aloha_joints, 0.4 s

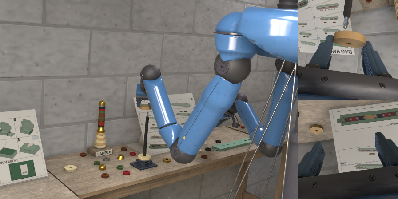R joints 29 2 120 19 -84 -25, 522 -380 129, 67 0 -74, 0 100 0, 94. L joints -2 20 127 29 -107 -22, 560 92 286, 53 -49 -69, 69 73 1, 53. Torso joints 617. Base. Camera -514 1198 622, 68 -71 -20, -71 -70 8
[-0.038, 0.353, 2.216, 0.513, -1.863, -0.391, 0.57, 0.511, 0.026, 2.100, 0.335, -1.465, -0.432, 1.00, 0.617, 0.000, 0.000, 0.000]

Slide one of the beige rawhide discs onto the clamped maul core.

[-0.045, 0.339, 2.222, 0.537, -1.869, -0.404, 0.51, 0.510, 0.026, 2.101, 0.335, -1.465, -0.432, 1.00, 0.617, 0.000, 0.000, 0.000]
